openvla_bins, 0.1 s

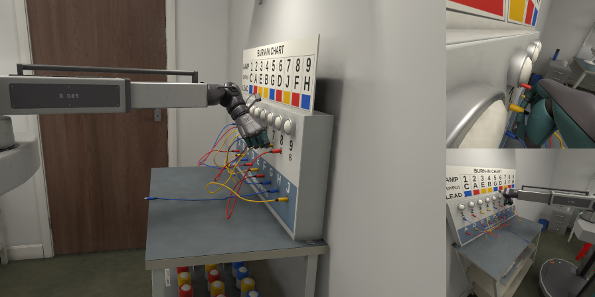R 143 4 1080, 44 85 30, 20 23 -95, 0, tips 16 37 104, 19 57 103, 7 31 72, -8 29 65, -17 31 57. Base. Camera 469, 2 -97 -23

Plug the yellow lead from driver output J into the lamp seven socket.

129 128 128 128 128 128 0 128 128 128 128 128 128 128 128 128 128 128 128 128 128 128 128 128 128
